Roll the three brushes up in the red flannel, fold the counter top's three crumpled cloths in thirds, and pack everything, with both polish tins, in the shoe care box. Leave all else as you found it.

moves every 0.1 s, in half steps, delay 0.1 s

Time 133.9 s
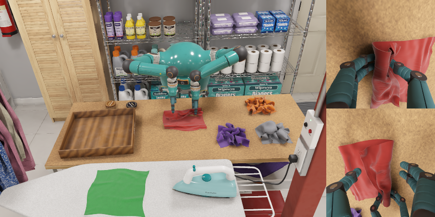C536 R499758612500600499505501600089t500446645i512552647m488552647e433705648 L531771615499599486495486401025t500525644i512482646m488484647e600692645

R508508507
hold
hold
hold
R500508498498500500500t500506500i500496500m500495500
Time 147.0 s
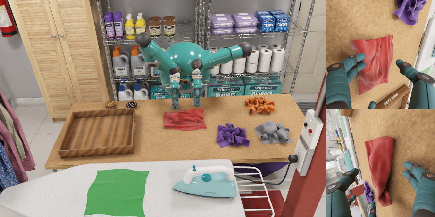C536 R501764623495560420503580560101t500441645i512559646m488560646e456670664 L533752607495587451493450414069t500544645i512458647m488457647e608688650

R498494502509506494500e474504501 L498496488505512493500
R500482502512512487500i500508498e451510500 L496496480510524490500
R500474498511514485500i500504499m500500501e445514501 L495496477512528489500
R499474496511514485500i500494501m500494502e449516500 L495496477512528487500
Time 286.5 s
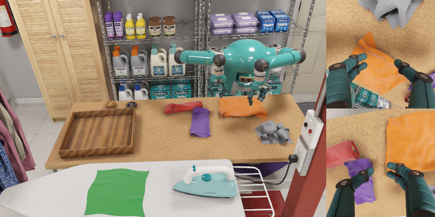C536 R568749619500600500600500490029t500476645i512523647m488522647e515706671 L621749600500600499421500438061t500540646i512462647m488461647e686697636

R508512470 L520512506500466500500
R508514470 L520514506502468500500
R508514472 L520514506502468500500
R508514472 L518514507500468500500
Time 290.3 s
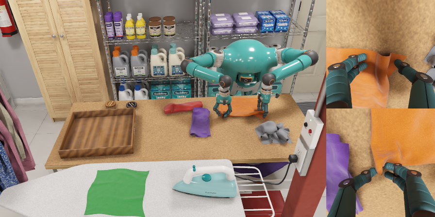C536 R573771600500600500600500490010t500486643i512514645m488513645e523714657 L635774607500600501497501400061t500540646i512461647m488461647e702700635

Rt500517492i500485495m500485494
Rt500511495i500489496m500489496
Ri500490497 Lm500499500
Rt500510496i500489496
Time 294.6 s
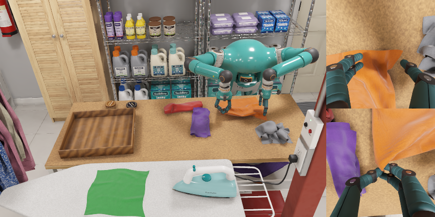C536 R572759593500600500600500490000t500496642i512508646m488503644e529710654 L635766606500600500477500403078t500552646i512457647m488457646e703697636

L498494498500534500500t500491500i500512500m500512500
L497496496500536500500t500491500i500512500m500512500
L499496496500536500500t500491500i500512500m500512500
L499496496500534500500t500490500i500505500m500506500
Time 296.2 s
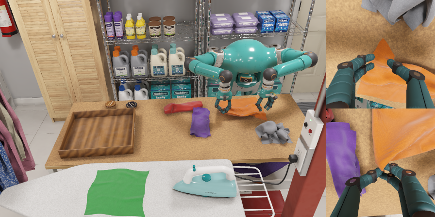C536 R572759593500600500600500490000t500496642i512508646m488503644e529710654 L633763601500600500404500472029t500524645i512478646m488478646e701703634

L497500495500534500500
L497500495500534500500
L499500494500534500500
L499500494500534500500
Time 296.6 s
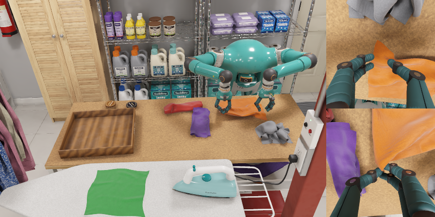C536 R572759593500600500600500490000t500496642i512508646m488503644e529710654 L633763600500600500400500495029t500524645i512478646m488477646e700705633

L499502494500532500500
L499506494500528500500
L497510495500526500500
L497516495500526500500
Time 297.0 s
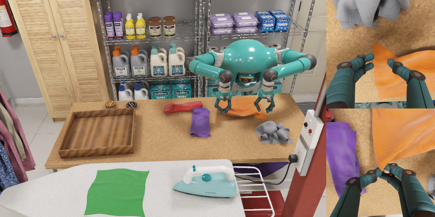C536 R572759593500600500600500490000t500496642i512508646m488503644e529710654 L632764599500600500402500521029t500524645i512478646m488477646e700707632

L497522495500526500500e495508497
L497524496500526500500
L497524496500526500500
L499524496500526500500
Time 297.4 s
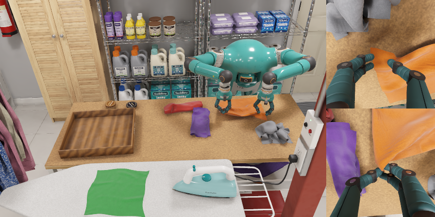C536 R572759593500600500600500490000t500496642i512508646m488503644e529710654 L632769598500600500408500540029t500524645i512478646m488477646e699709631

L500520498500520500500
L500518500500510500500
L500516500
L500516500
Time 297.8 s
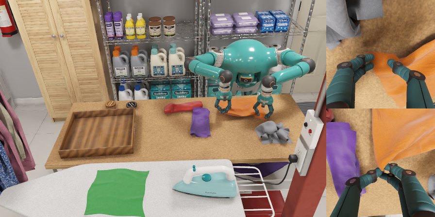C536 R572759593500600500600500490000t500496642i512508646m488503644e529710654 L632773598500600500412500548029t500524645i512478646m488477646e699711631

L500512500
hold
hold
Lt500499500i500501500m500501500
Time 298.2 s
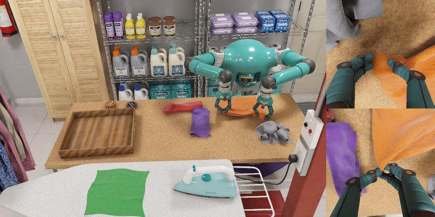C536 R572759593500600500600500490000t500496642i512508646m488503644e529710654 L632774598500600500412500548029t500524645i512477646m488477646e699712631

Lt500493498i500505499m500505499
Lt500488496i500509497m500509497
Lt500486495i500510497m500511497
Lt500484494i500513496m500514496
Lt500489497m500510498
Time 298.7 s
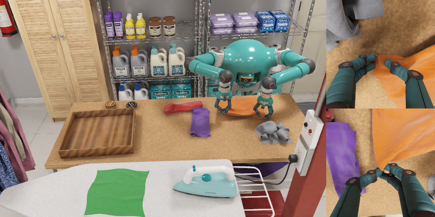C536 R572759593500600500600500490000t500496642i512508646m488503644e529710654 L632775597500600500412500548007t500510640i512486643m488486643e699712631

Lt500492498i500509498m500509498
L500502500t500496500m500505500
Li500505500m500504500
Lt500498500i500504500m500503500
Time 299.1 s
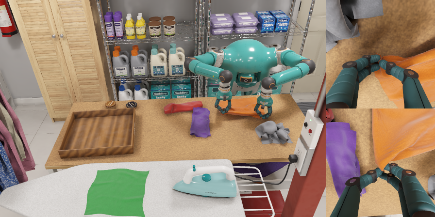C536 R572759593500600500600500490000t500496642i512508646m488503644e529710654 L632775598500600500412500548000t500506641i512492643m488492643e699712631

Lt500496499i500505499m500505499
Lt500496499i500505499
Lt500492496i500508497m500508497
Lt500491496i500509497
Lt500488495i500511496m500511496
Lt500488494i500511495
Lt500487493i500512495m500512495
Lt500487493i500512495
Lm500512495
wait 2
R498498500 L500494502i500512495m500513495
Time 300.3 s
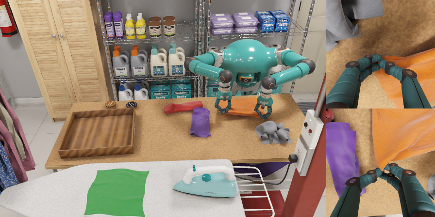C536 R572759593500600500600500490000t500496642i512508646m488503644e529710654 L632774598500600500412500548000t500505641i512494644m488493644e699712631

R498496500 L500484502t500486493
R498494502 L500476500
R499492504 L500470498500498500500m500512494
R501490504 L500464498500494500500t500485492i500512494m500513494
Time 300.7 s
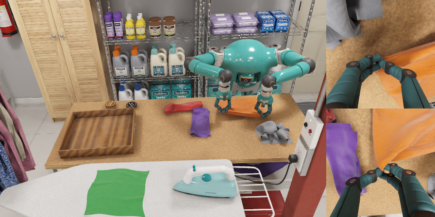C536 R571757593500600500600500490000t500496642i512508646m488503644e528710654 L632769598500600500412500547000t500504642i512495644m488494645e699710631

R501490506 L498462498500488500500i500513494
R502486508 L494460499500486500500
R502482508 L491456498500486500500
R502478510 L489452496500484500500
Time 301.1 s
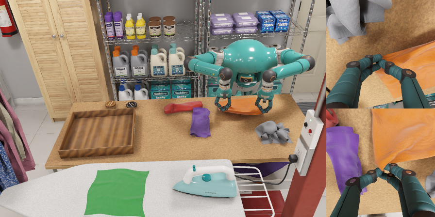C536 R572754595500600500600500490000t500496642i512508646m488503644e528709655 L630760597500600500407500538000t500504642i512495645m488494645e697706632

R503476514 L487448497500484500500
R505474515 L485444497500486500500
R505474513 L487446495500486500500
R502482508 L491468498
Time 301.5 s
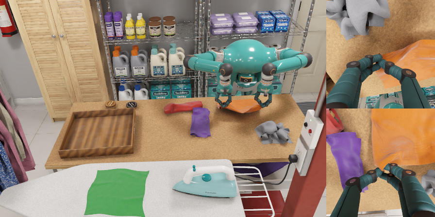C536 R573748598500600500600500490000t500496642i512508646m488503644e528706656 L627748596500600500404500528000t500504642i512495645m488494645e692701634

L496490501
R500500500
hold
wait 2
R501476514500500498500 L504476511500496502500
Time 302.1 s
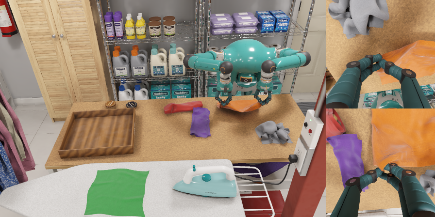C536 R572748598500600500600500490000t500496642i512508646m488503644e528706656 L627748596500600500404500528000t500504642i512495645m488494645e691700634

R502452530499500496500e490476520 L507452525501492504500e519468514
R501442536499500496500 L509440531499492506500
R501446536 L509444533501492506500
R501448533502500498500 L508448529501492506500
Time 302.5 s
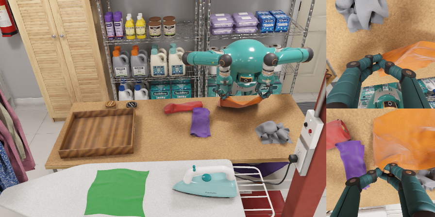C536 R573735606502600499599498490000t500496642i512508646m488503644e525702660 L629735603495600500402495521000t500504642i512495645m488494645e696694637

R501450533501500496500 L508450529501492506500
R501454535 L507452531501492506500
R501456535499500496500 L509456531501492506500
R503458532499500494500 L507458531503494505500
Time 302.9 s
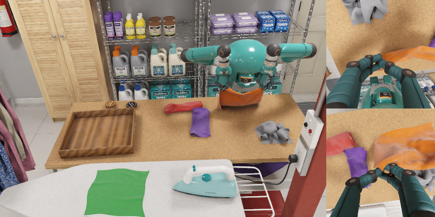C536 R573727612505600499599495490000t500496642i512508646m488503644e524698664 L631726609491600500402491516000t500504642i512495645m488494645e700689640

R503458532501500494500 L508460529503496505500t500485492
R500460531501500494500e494482520 L507460531502498508500
R501462533501500494500 L509462531502498508500
R503464532501500494500 L507464531502498508500m500514494
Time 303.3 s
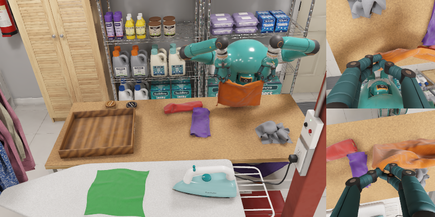C536 R574717621510599499599490490000t500496642i512508646m488503644e522695668 L632717617485599502402485513000t500504642i512495645m488493645e705686643

R502466530501500494500 L507466531502496508500m500514493
R502468530499500494500 L507468531502496510500
R503470532499500494500 L507468531502498510500t500485491i500514493e524484517
R503470532501500494500 L507470531502498508500
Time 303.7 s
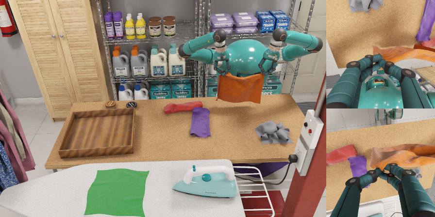C536 R574711626514599498598486490000t500496642i512508646m488503644e520694671 L633710623479598502403479511000t500504642i512495645m488494645e710683646

R502474528501500494500 L506474529501498506500
R501486516 L504484518501498504500
hold
hold
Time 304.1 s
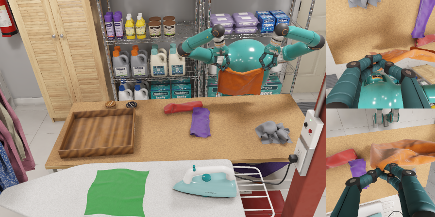C536 R575707630517599499598483490000t500496642i512508646m488503644e520693673 L634707627476597502403476510000t500504642i512495645m488494645e713681648

R500500500
hold
hold
hold
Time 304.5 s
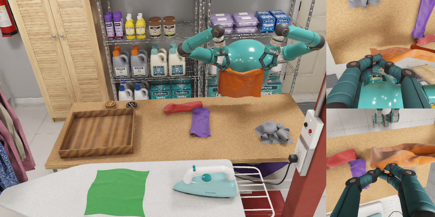C536 R575707631517599499598483490000t500496642i512508646m488503644e520693673 L634707627476597502403476510000t500504642i512495645m488494645e712681648

hold
hold
hold
hold
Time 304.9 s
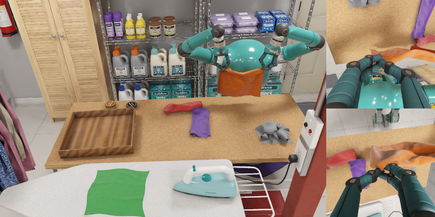C536 R575707630517599499598483490000t500496642i512508646m488503644e520693673 L634707627476597502403476510000t500504642i512495645m488494645e712681648

hold
hold
hold
hold
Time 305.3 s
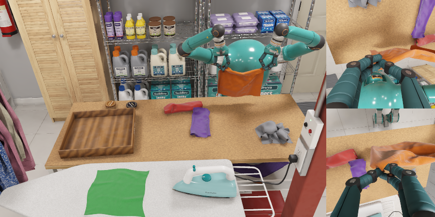C536 R575707630517599499598483490000t500496642i512508646m488503644e520693673 L634707627476597502403476510000t500504642i512495645m488494645e712681648

hold
hold
hold
hold
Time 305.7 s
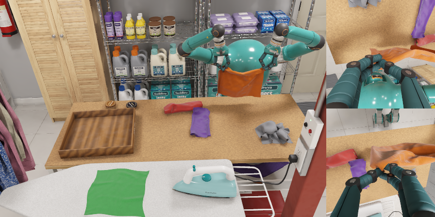C536 R575707630517599499598483490000t500496642i512508646m488503644e520693673 L634707627476597502403476510000t500504642i512495645m488494645e712681648

hold
hold
hold
hold
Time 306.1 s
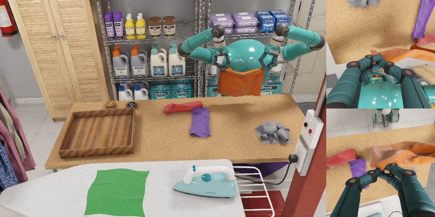C536 R575707630517599499598483490000t500496642i512508646m488503644e520693673 L634707627476597502403476510000t500504642i512495645m488494645e712681648

hold
hold
hold
hold
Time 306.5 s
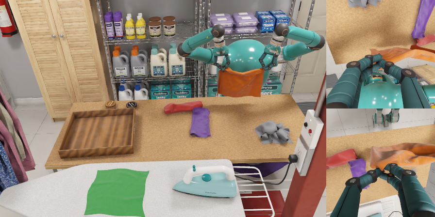C536 R575707630517599499598483490000t500496642i512508646m488503644e520693673 L634707627476597502403476510000t500504642i512495645m488494645e712681648

hold
hold
hold
hold
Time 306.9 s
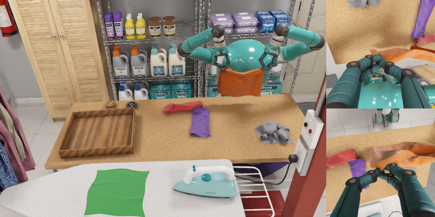C536 R575707630517599499598483490000t500496642i512508646m488503644e520693673 L634707627476597502403476510000t500504642i512495645m488494645e712681648

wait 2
R484520520498500502500 L488510519
R467538538 L475520536
R462544541501500504500 L469524539500500498500
R466542534501500504500 L474524530
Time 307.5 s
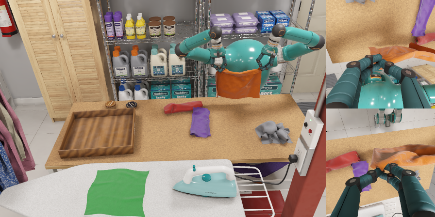C536 R569713637515599498598485490000t500496642i512508646m488503644e513697679 L630710633477597502403477509000t500504642i512495645m488494645e711681648

R473542526501500506500 L480524523500500498500
R478538521 L483526518
R484534513501500504500 L488524513502500498500
R489532508501500506500 L493524506501500496500
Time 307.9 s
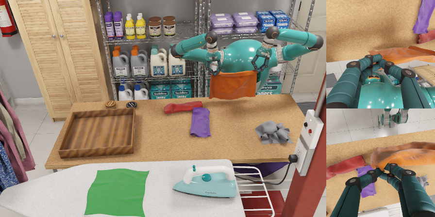C536 R564722641512599498599488490000t500496642i512508646m488503644e508701686 L626716637478598502403478509000t500504642i512495645m488494645e710682647

R496530499499500506500 L498524498497500496500
R500526492497500507500 L500526492496500499500
R503524485497500507500 L503524483496500499500
R506522478497500507500 L506524478495500497500
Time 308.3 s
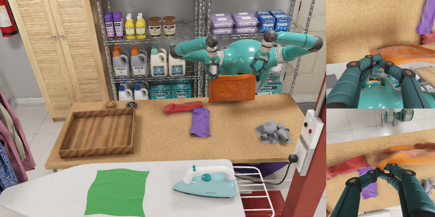C536 R563728640507600497599493490000t500496642i512508646m488503644e508702686 L626721635480598500402480510000t500504642i512495645m488494645e709683646

R505524474495500507500e506496489 L505526474495498497500
R505524474495500507500e506494491 L504528473495498497500
R505526474493500508500 L504530471493500497500
R506530472492500510500 L504534471491500496500
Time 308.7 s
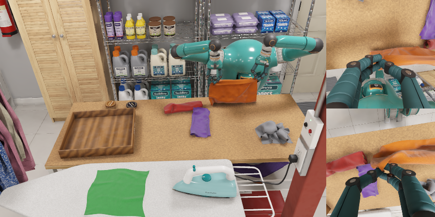C536 R565733634501600494600498490000t500496642i512508646m488503644e509701683 L627727629483598496402483510000t500504642i512495645m488494645e710686644

R506534470492500512500 L504536469491498496500e497504496
R506534470494500511500 L503540467491498494500
R506534468494500511500 L503540465491500494500
R506536468492500512500 L505542464491500496500
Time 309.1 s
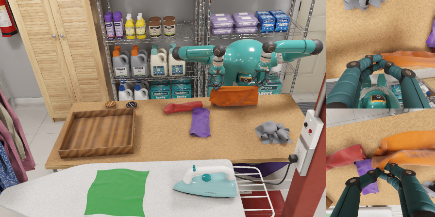C536 R566741627493599489599506490000t500496642i512508646m488503644e512702677 L628736622487598489401488510000t500504642i512495645m488494645e709688642

R506536468493498514500 L505540464491498496500
R504534469493498514500 L503538467491498496500
R504532471492498512500 L504536469493500495500
R504530471494498509500 L504536469493500495500
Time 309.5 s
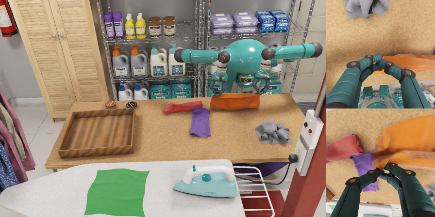C536 R567749619482597483598516491000t500496642i512508646m488503644e515704672 L629745613491598482401492510000t500504642i512495645m488494645e708691640

R504530471494500509500 L504534469491500496500
R506530470492500510500 L504536469491498496500
R504530471492498510500 L504536469491498496500
R504528473494498509500 L502532469491500498500
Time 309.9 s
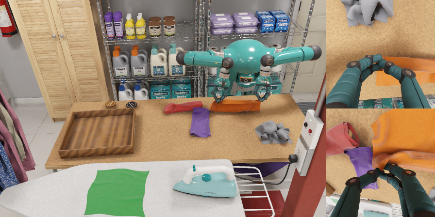C536 R567755614476595478597522490000t500496642i512508646m488503644e518706666 L630752607493597477401496510000t500504642i512495645m488494645e706695638

R504526473494498509500 L504532471493500497500
R505526474494498509500 L504532473493500495500
R505526476494498509500 L505530474491500496500e491506496
R505524476494498509500e517502482 L505530474491500496500i500513494e495506497
